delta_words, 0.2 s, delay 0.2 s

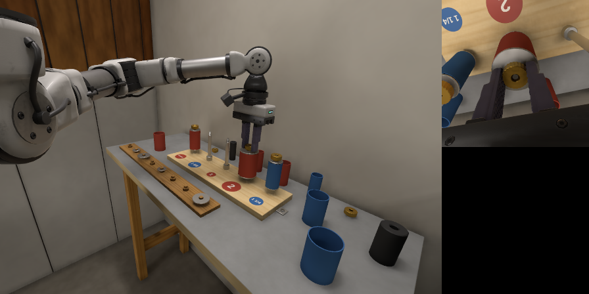R 92 197 549, 0 100 0, -65 0 76, 25. Base. Camera 327, 2 35 94, 100 -4 0

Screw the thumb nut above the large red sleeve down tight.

R right 0 ccw 1 open 12 B500500500
